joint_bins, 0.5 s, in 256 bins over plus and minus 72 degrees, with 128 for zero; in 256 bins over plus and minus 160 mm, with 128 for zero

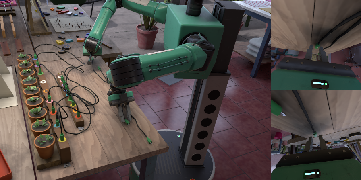R joints 98 34 -125 104 -108 101 -22, 556 -321 30, 3 -71 -70, 100 5 -1, 23. L joints 99 38 -129 125 -91 101 17, 369 306 23, -26 65 -71, -93 -36 1, 23. Torso joints 592. Camera 465 1272 803, -11 -84 -54, -99 8 8

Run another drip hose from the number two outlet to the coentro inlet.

125 127 127 126 126 126 129 54 127 128 128 125 126 127 125 54 128
